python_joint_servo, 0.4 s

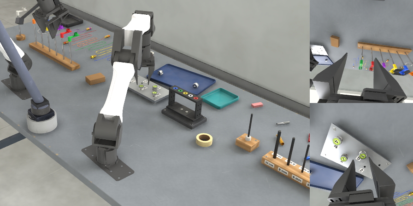R joints 38 59 33 86 90 -12, 426 -25 45, 2 2 -100, -77 64 -1, 40. L joints -8 -30 110 81 87 -7, 215 318 189, 32 -1 -95, 1 100 -1, 75. Camera -579 -1245 885, 57 65 -51, 76 -65 3
right.servo_j([0.666, 1.035, 0.574, 1.505, 1.571, -0.217])
right.gripper.move(0.040)
left.servo_j([-0.134, -0.522, 1.922, 1.419, 1.518, -0.130])
left.gripper.move(0.075)

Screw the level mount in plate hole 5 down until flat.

right.servo_j([0.725, 0.897, 0.859, 1.393, 1.571, -1.010])
